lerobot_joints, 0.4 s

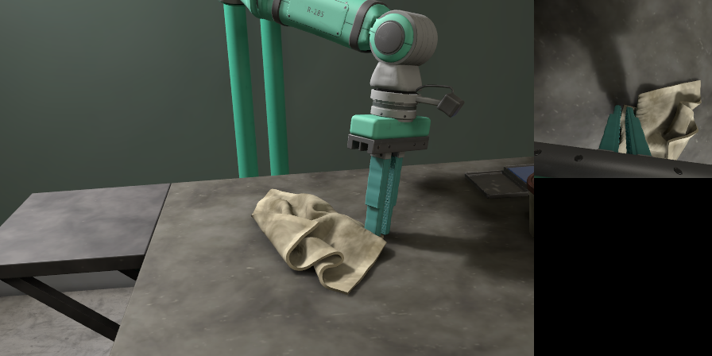R joints 110 82 -107 105 66 -77 7, 314 -524 15, -3 -19 -98, -12 -97 19, 10. Camera 734 -1176 389, -66 66 -35, 73 68 -7
{"j1.pos": 109.7, "j2.pos": 82.2, "j3.pos": -106.8, "j4.pos": 104.7, "j5.pos": 66.5, "j6.pos": -77.4, "j7.pos": 7.2, "grip.pos": 8}

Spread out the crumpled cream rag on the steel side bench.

{"j1.pos": 109.6, "j2.pos": 82.6, "j3.pos": -107.1, "j4.pos": 105.0, "j5.pos": 66.0, "j6.pos": -77.2, "j7.pos": 7.5, "grip.pos": 0}
